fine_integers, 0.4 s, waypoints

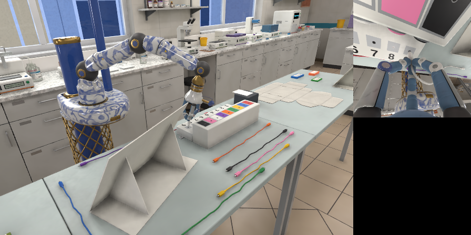R 527 290 102, -18 -19 -96, -14 -97 22, 3, tips 0 -12 146, 7 4 146, -7 4 147. Base. Camera 1285 -426 593, -69 58 -42, 66 75 -4
52676,28973,10170,29129,-2343,-2498,284,0,-1172,14595,735,378,14598,-743,363,14685,0,0,0

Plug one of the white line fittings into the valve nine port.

52157,28659,9141,29134,-2351,-2459,82,0,-730,14396,459,115,14426,-442,33,14482,14,11,0
